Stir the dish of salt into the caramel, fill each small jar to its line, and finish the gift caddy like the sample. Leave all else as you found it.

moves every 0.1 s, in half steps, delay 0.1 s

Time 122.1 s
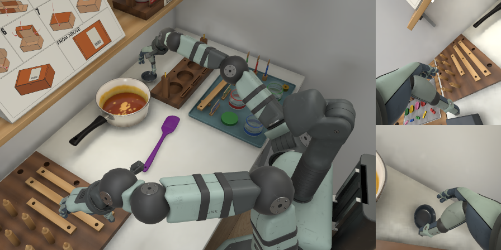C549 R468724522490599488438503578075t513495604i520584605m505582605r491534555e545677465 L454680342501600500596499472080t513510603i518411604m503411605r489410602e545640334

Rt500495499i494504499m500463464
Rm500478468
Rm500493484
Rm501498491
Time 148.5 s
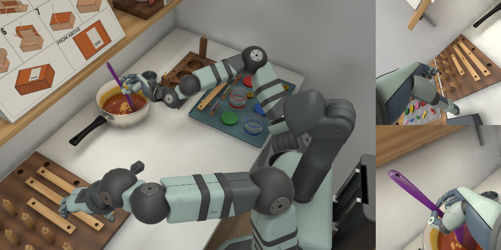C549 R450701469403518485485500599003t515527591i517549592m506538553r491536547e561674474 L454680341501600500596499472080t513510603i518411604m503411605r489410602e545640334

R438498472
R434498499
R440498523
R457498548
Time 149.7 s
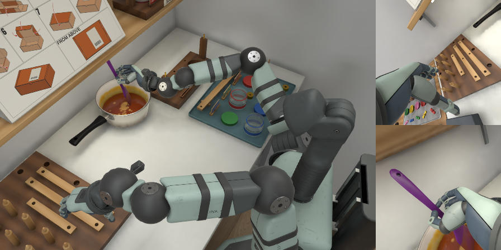C549 R446701480403518486485500599003t515527591i517549592m506538553r491536547e560676475 L454680342501600500596499472080t513510603i518411604m503411605r489410602e545640334

R527498431
R497498427
R474498430
R451498447
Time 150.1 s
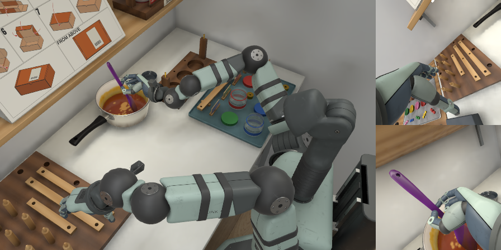C549 R450701469403518485485500599003t515527591i517549592m506538553r491536547e561674474 L454680341501600500596499472080t513510603i518411604m503411605r489410602e545640334

R436498468
R431498498
R436498525
R455498551
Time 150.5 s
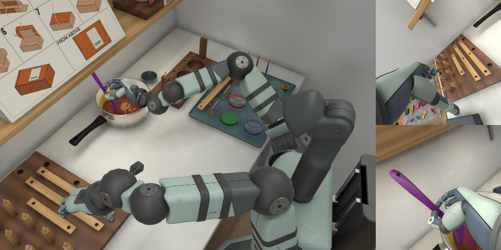C549 R435701462403518486485500599003t515527591i517549592m506538553r491536547e548673465 L454680341501600500596499472080t513510603i518411604m503411605r489410602e545640334

R478498566
R510498570
R534498564
R552496543
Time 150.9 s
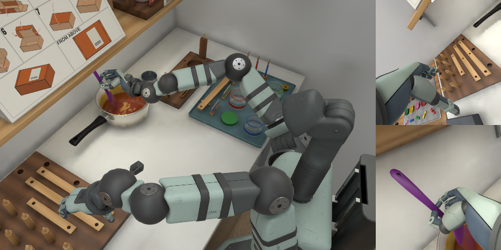C549 R432702476403518485485500599003t515527591i517549592m506538553r491536547e548676466 L454680341501600500596499472080t513510603i518411604m503411605r489410602e545640334

R562496519
R563496491
R557498470
R539498454
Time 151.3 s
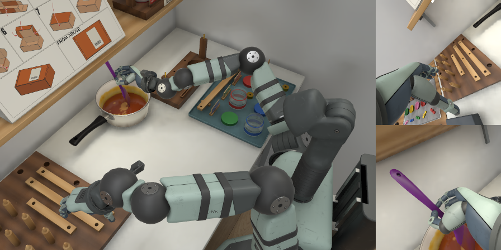C549 R445701479403518485485500599003t515527591i517549592m506538553r491536547e559675474 L454680342501600500596499472080t513510603i518411604m503411605r489410602e545640334

R520498449t503513493
R507498462
hold
R503498496
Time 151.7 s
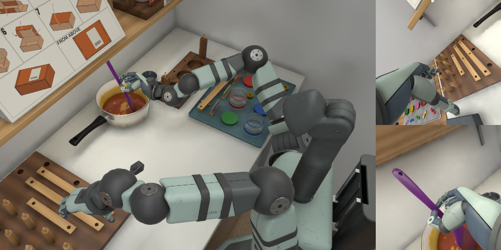C549 R449702471403518486485500599003t516527591i517549592m506538553r491536547e561673473 L454680341501600500596499472080t513510603i518411604m503411605r489410602e545640334

hold
hold
R488498477
R474498459
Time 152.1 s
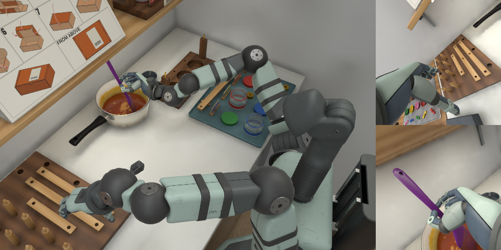C549 R449701471403518486485500599003t516527591i517549592m506538553r491536547e561673473 L454680342501600500596499472080t513510603i518411604m503411605r489410602e545640334

R461498464
R453498480
R456498503
R463498520
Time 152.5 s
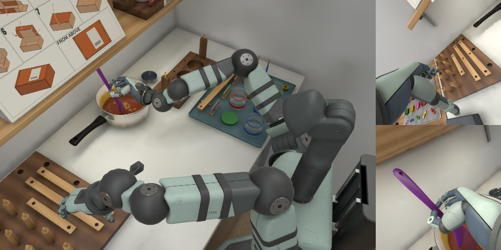C549 R441701465403518485485500599003t516527591i517549592m506538553r491536547e552672467 L454680341501600500596499472080t513510603i518411604m503411605r489410602e545640334

R477498533
R489498540
R507498539
R520498534
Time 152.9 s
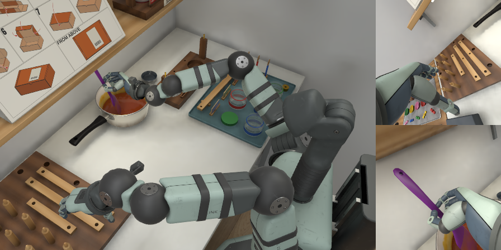C549 R435702472403518486485500599003t516527591i517549592m506538553r491536547e549674467 L454680341501600500596499472080t513510603i518411604m503411605r489410602e545640334

R532496526
R538496516
R543498500e532504522
R542498485
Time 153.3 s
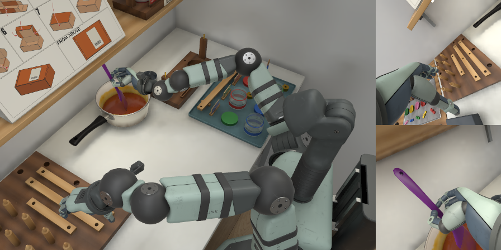C549 R441701477403518486485500599003t516527591i517549592m506538553r491536547e556674471 L454680341501600500596499472080t513510603i518411604m503411605r489410602e545640334

R534498471
R520496457
R503498451
R485496451
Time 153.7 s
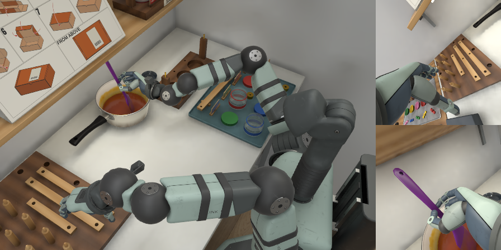C549 R447701471403518485485500599003t516527591i517549592m506538553r491536547e560673473 L454680342501600500596499472080t513510603i518411604m503411605r489410602e545640334

R467500459
R454498472
R450498495
R449498515
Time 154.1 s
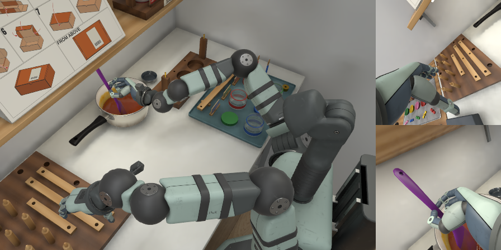C549 R439702464403518485485500599003t516527591i517549592m506538553r491536547e552672467 L454680341501600500596499472080t513510603i518411604m503411605r489410602e545640334

R462498538
R476498553
R501498561
R525496559
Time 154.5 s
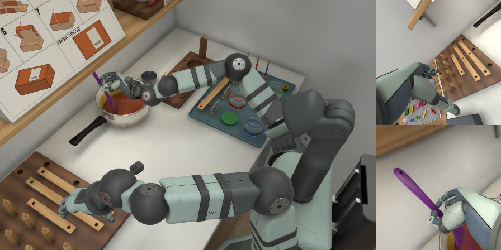C549 R432702472403518485485500599003t516527591i517549592m506538553r491536547e547675465 L454680341501600500596499472080t513510603i518411604m503411605r489410602e545640334

R548496547
R562496528
R570496499
R568498475
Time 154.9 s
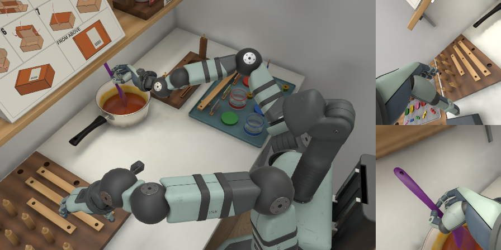C549 R440702481403518486485500599003t516527591i517549592m506538553r491536547e556675472 L454680342501600500596499472080t513510603i518411604m503411605r489410602e545640334

R550498449
R527498431
R498496424
R473498428
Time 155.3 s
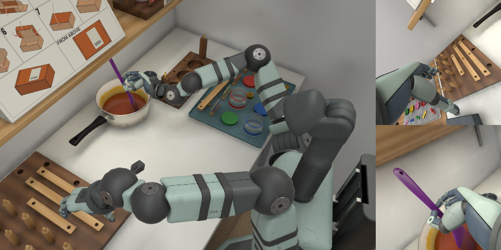C549 R451701470403518485485500599003t516527591i517549592m506538553r491536547e563673474 L454680342501600500596499472080t513510603i518411604m503411605r489410602e545640334

R450498447
R435500471
R433500502
R437498527
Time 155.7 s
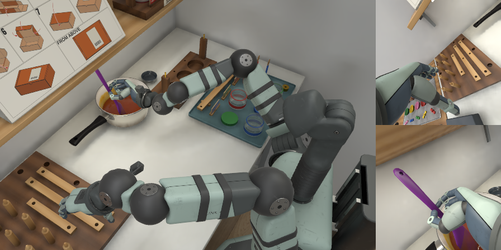C549 R441702461403518486485500599003t516527591i517549592m506538553r491536547e551671466 L454680341501600500596499472080t513510603i518411604m503411605r489410602e545640334

R455498551
R477498564
R505496570
R529496564
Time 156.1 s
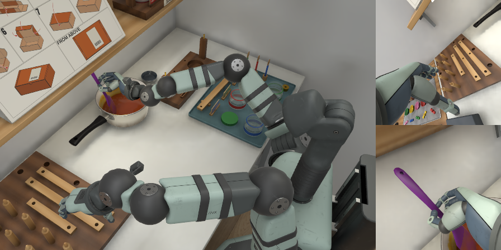C549 R431702472403518485485500599003t516527591i517549592m506538553r491536547e546674464 L454680341501600500596499472080t513510603i518411604m503411605r489410602e545640334

R553496544
R567498519
R568496491
R557498470
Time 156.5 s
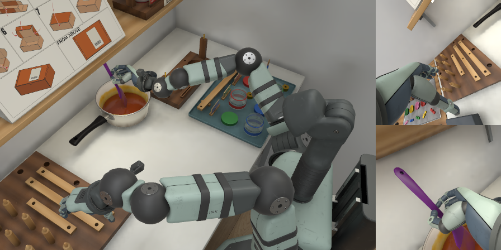C549 R440702481403518485485500599003t516527591i517549592m506538553r491536547e556674471 L454680342501600500596499472080t513510603i518411604m503411605r489410602e545640334

R536498452
R515498442
R494498442
R477498451
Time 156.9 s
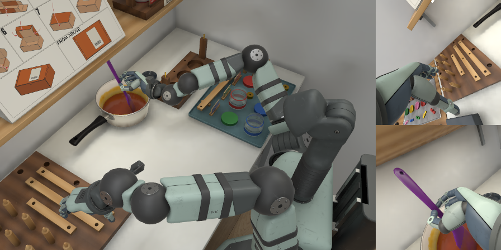C549 R448701472403518485485500599003t516527591i517549592m506538553r491536547e560672472 L454680342501600500596499472080t513510603i518411604m503411605r489410602e545640334

R464498470
R459498486
R462498504
R469496519
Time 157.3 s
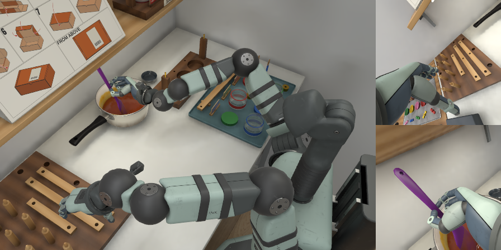C549 R440702465403518485485500599003t516527591i517549592m506538553r491536547e552671467 L454680341501600500596499472080t513510603i518411604m503411605r489410602e545640334

R481498528
R494498532
R510498531
R518498525
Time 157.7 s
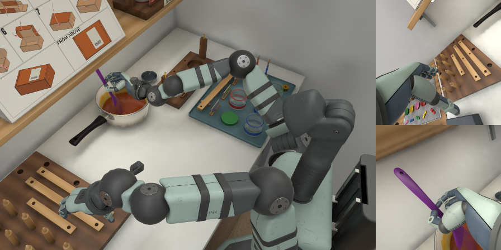C549 R436702472403518486485500599003t516527591i517549592m506538553r491536547e550672466 L454680341501600500596499472080t513510603i518411604m503411605r489410602e545640334

R515498510
hold
R501498497
hold
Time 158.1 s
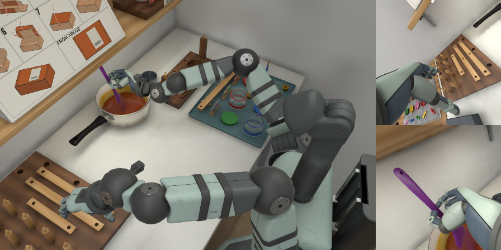C549 R438702474403518485485500599003t516527591i517549592m506538553r491536547e553673468 L454680341501600500596499472080t513510603i518411604m503411605r489410602e545640334

hold
hold
hold
hold
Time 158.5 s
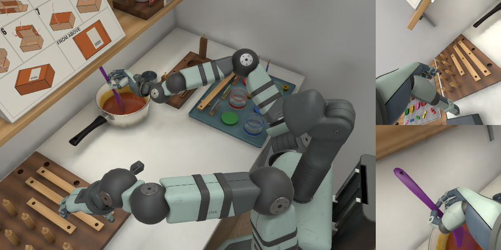C549 R438702474403518485485500599003t516527591i517549592m506538553r491536547e553673468 L454680341501600500596499472080t513510603i518411604m503411605r489410602e545640334

hold
R503494494501496497500
R508490489501494493500
R510488485503490489500
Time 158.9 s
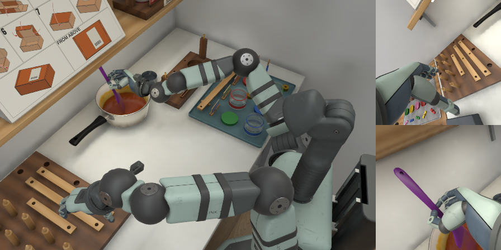C549 R438701474403519484483500599003t516527591i517549592m506538553r491536547e553672468 L454680341501600500596499472080t513510603i518411604m503411605r489410602e545640334

R511486483504488486500
R512486485504488486500
R511486483504488486500
R511488483504486486500
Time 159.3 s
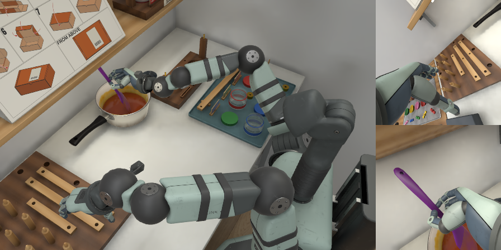C549 R441699470407529477475499597003t516527591i517549592m506538553r491536547e557670468 L454680341501600500596499472080t513510603i518411604m503411605r489410602e545640334

R510486481503486485500
R507486478505482484500
R503486476507478483500
R497490477507474483500
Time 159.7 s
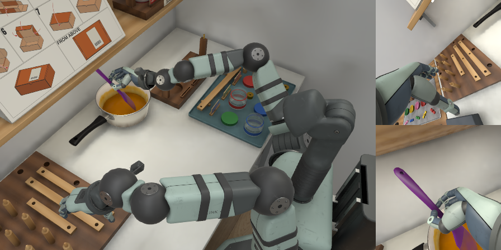C549 R442697466415540467464499593003t516527591i517549592m506538553r491536547e560667468 L454680341501600500596499472080t513510603i518411604m503411605r489410602e545640334

R491492478508470485500
R484496479509468484500
R482496478510466485500
R483494477511466487500
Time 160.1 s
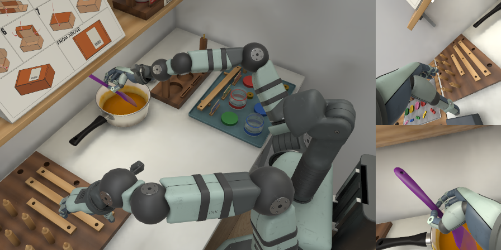C549 R440697461429553453444499583003t516527591i517549592m506538553r491536547e559666467 L454680342501600500596499472080t513510603i518411604m503411605r489410602e545640334

R488496477511468487500
R498494474515470485500
R507492471518472486500
R520488469521474484500
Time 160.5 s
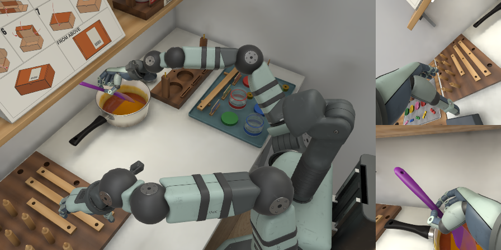C549 R438697456448564444426498567003t516527591i517549592m506538553r491536547e554666464 L454680342501600500596499472080t513510603i518411604m503411605r489410602e545640334

R526488468524474485500
R528490467524474485500
R529492469524476485500
R528490467524476485500
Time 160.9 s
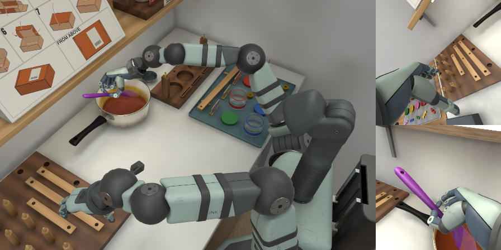C549 R443695450464577447416497553003t516527591i517549592m506538553r491536547e554661459 L454680341501600500596499472080t513510603i518411604m503411605r489410602e545640334

R530490466525476487500
R531490465527478486500
R537490467527480483500
R546490467528484481500
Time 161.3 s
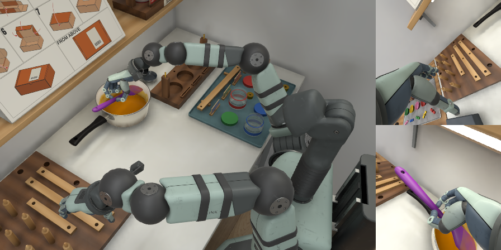C549 R450694444481589458407498538003t516527591i517549592m506538553r491536547e555655452 L454680341501600500596499472080t513510603i518411604m503411605r489410602e545640334

R558494469528490481500
R567504473530500480500e525466457
R572520478530506480500e528470458
R564552484524506481500e520478469
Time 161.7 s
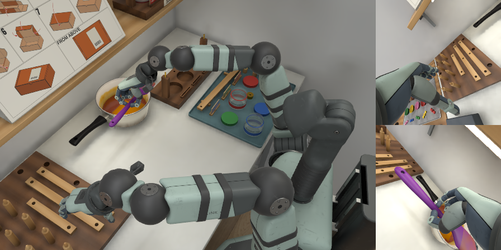C549 R462694439496597477405504531003t516527591i517549592m506538553r491536547e560648443 L454680341501600500596499472080t513510603i518411604m503411605r489410602e545640334

R553580488518506483500e509490484
R545596490518506486500
R542600489517504489500
R540598490514504488500
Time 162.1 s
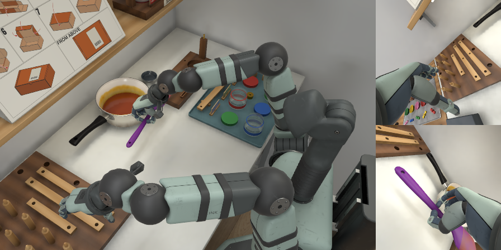C549 R474710436508599493408510537003t516527591i517549592m506538553r491536547e563645438 L454680341501600500596499472080t513510603i518411604m503411605r489410602e545640334

R538594491512504489500
R526580493510502493500
R513566495505502497500
R505550497
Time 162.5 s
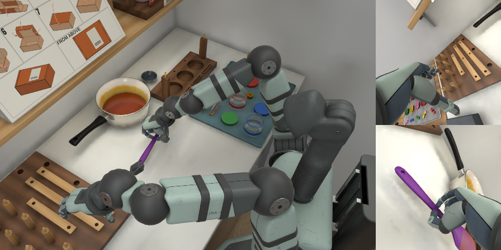C549 R481732435515599502409513540003t517527591i517549592m506538553r491536547e558646436 L454680341501600500596499472080t513510603i518411604m503411605r489410602e545640334

R503534501
R503518501
hold
hold
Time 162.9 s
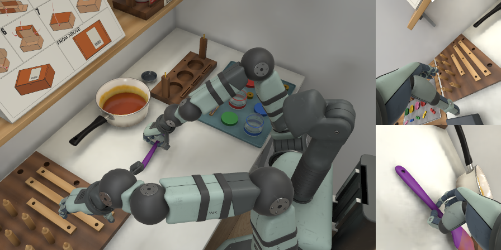C549 R482738435515599502410513541003t517527591i517549592m506538553r491536547e555648437 L454680341501600500596499472080t513510603i518411604m503411605r489410602e545640334

hold
hold
hold
hold
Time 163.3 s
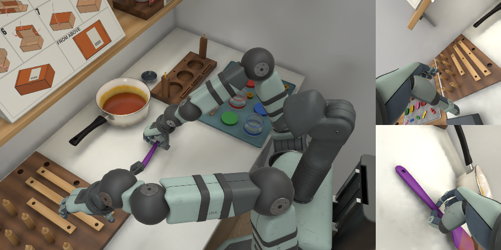C549 R482738435515599502410513541003t517527591i517549592m506538553r491536547e555648437 L454680341501600500596499472080t513510603i518411604m503411605r489410602e545640334

R501498502
hold
hold
R502498499
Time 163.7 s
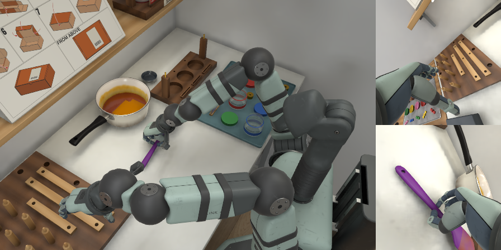C549 R482738435515599502410513541003t517527591i517549592m506538553r491536547e555648437 L454680341501600500596499472080t513510603i518411604m503411605r489410602e545640334

hold
hold
hold
hold
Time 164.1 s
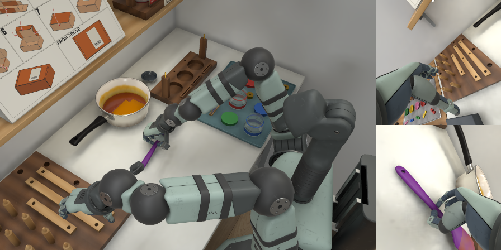C549 R482738435515599502410513541003t517527591i517549592m506538553r491536547e555648437 L454680341501600500596499472080t513510603i518411604m503411605r489410602e545640334

hold
hold
hold
R502502499
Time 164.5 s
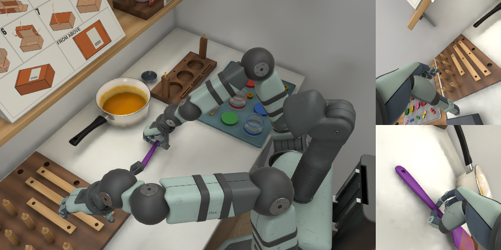C549 R482738435515599502410513541003t517527591i517549592m506538553r491536547e555648437 L454680341501600500596499472080t513510603i518411604m503411605r489410602e545640334

R502506499
R502510499
R502510499
R504510498
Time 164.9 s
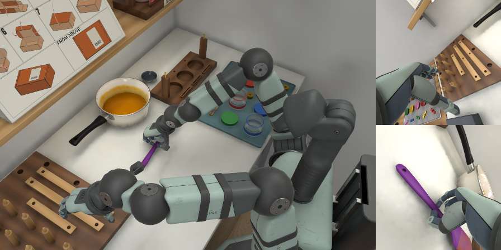C549 R482739435515599502410513541003t517527591i517549592m506538553r491536547e554649437 L454680341501600500596499472080t513510603i518411604m503411605r489410602e545640334

R504510498
R502510499
R503510501
R502498499
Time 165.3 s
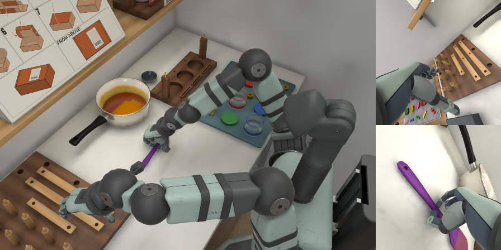C549 R482741435514599502410512541003t517527591i517548591m506538553r491536547e553650437 L454680341501600500596499472080t513510603i518411604m503411605r489410602e545640334

hold
hold
hold
Rt501512494i501489494
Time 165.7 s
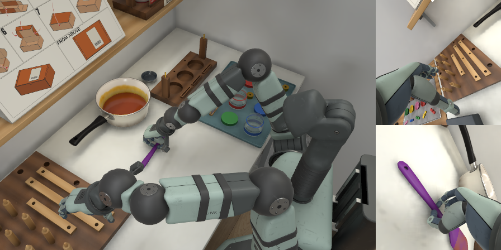C549 R482741435515599502410513541003t517527591i517549592m506538553r491536547e553649437 L454680341501600500596499472080t513510603i518411604m503411605r489410602e545640334

hold
hold
Rt500508496i500493496
R503498501t500502499i500498499
